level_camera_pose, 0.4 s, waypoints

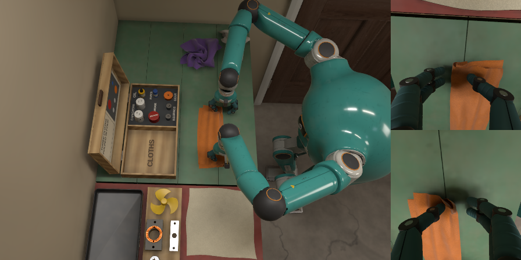R 170 1344 752, 1 100 0, 100 -1 -2, 39, tips 0 -29 146, 12 28 147, -12 28 147. L 162 1342 526, 2 100 0, -100 2 2, 40, tips 0 29 145, 12 -28 147, -12 -28 147. Base. Camera 2126, 4 90 44, 100 -4 0
R542836438501600500600499498039t500500500i500500500m500500500 L540836381502600500400502502040t500500500i500500500m500500500 B500500500

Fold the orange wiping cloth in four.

R544836438502600501600498498052t500493500i500506500m500507500 L542836381501600499400501502052t500506500i500494500m500494500
